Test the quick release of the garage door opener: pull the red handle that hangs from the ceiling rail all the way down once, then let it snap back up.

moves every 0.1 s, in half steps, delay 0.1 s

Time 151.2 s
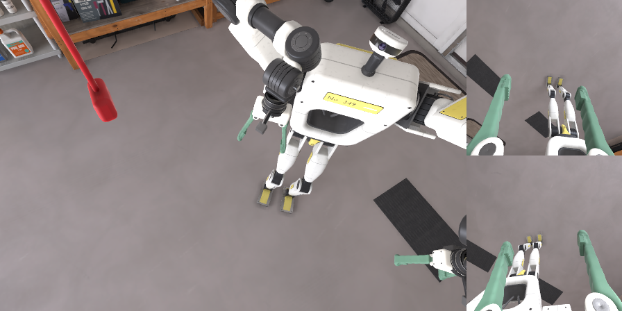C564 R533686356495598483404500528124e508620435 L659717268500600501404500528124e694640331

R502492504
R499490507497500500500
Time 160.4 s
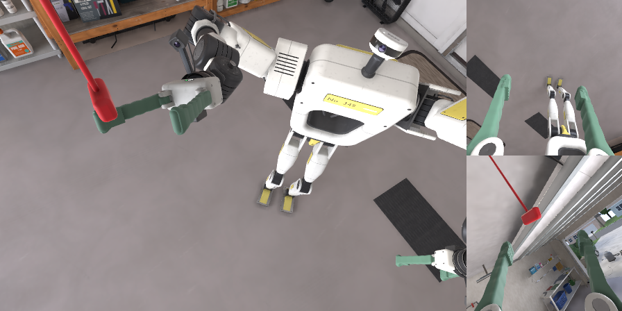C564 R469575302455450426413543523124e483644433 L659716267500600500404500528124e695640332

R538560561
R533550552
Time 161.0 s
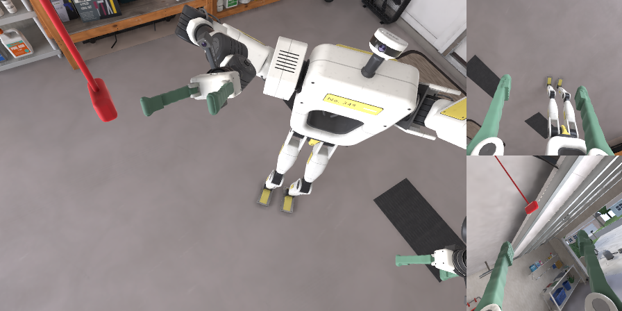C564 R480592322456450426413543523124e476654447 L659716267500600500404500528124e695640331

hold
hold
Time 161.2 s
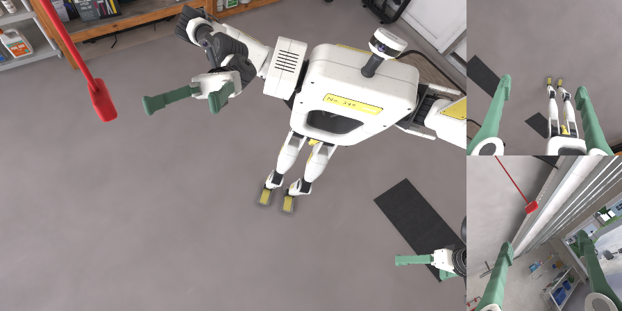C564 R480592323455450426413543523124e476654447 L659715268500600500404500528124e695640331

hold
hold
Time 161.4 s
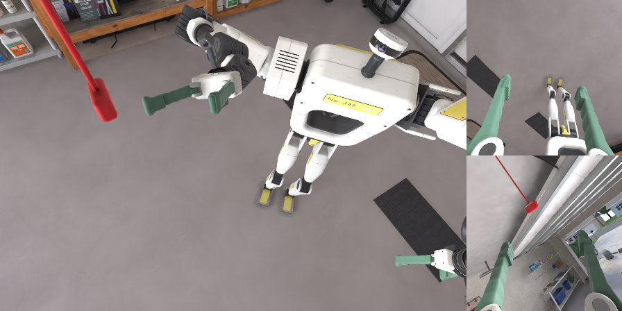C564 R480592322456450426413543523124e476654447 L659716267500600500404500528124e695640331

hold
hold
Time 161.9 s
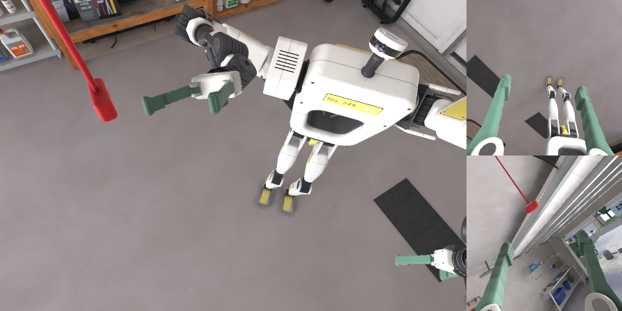C564 R480592322455450426413543523124e476654447 L659716267500600500404500528124e695640331

hold
hold
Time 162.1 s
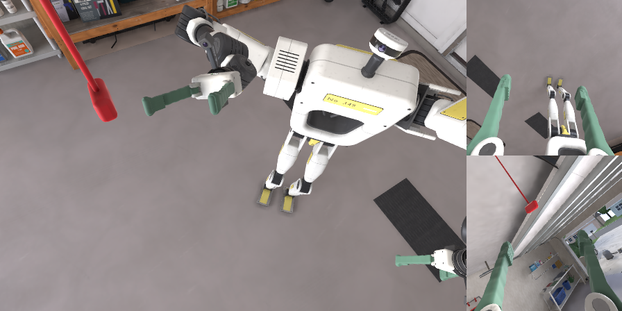C564 R480592322455450426413543523124e476654447 L659716267500600500404500528124e695640331

hold
hold
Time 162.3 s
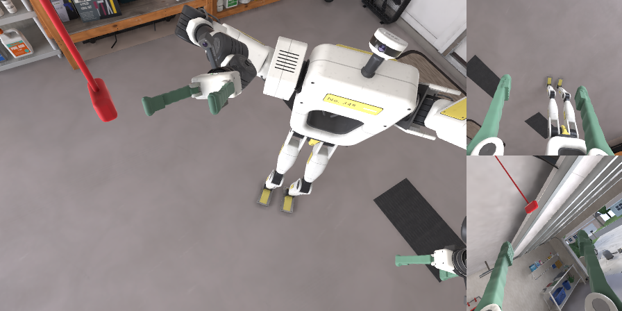C564 R480592322455450426413543523124e476654447 L659716267500600500404500528124e695640331

hold
hold
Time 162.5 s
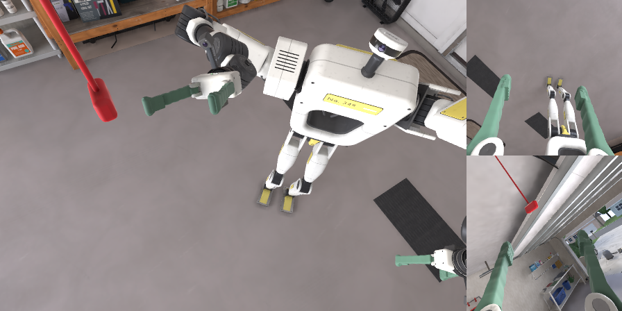C564 R480592322455450426413543523124e476654447 L659716267500600500404500528124e695640331

done
